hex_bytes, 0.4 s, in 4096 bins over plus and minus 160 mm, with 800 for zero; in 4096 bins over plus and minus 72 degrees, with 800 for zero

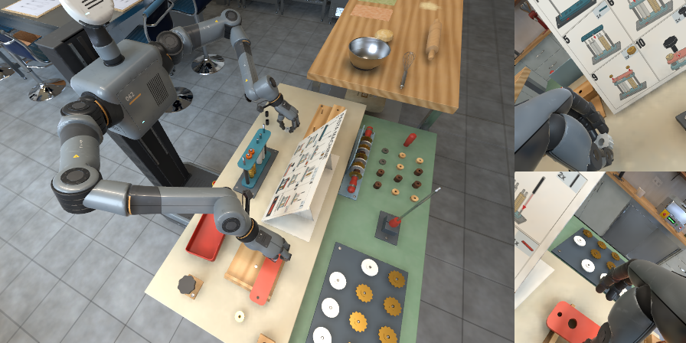R 5 726 181, -1 100 0, 90 1 -43, 70, tips 17 4 123, 27 90 125, 6 90 125, -13 40 67. L 98 798 735, 0 100 0, -94 0 34, 17, tips 17 -31 123, 25 -65 125, 6 -64 124, -13 -41 57. Base. Camera 857, -4 85 53, 100 5 0

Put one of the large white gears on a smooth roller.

80080080080080080045B800800800800800800800800800800800800A6E84A469803803828F8F800800800800800800800800800800800800800800800
